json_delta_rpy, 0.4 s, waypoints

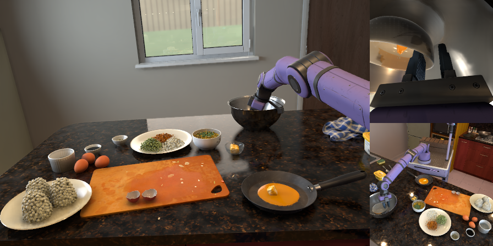R 1146 -133 60, 32 19 -93, -76 64 -13, 26. Camera -23 462 510, 92 -21 -33, -25 -97 -7

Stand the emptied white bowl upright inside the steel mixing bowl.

{"arm": {"position": {"x": -3.5, "y": -0.1, "z": 51.5}, "rotation": {"roll": -0.1, "pitch": 0.0, "yaw": 0.0}, "grip": 0.34}}
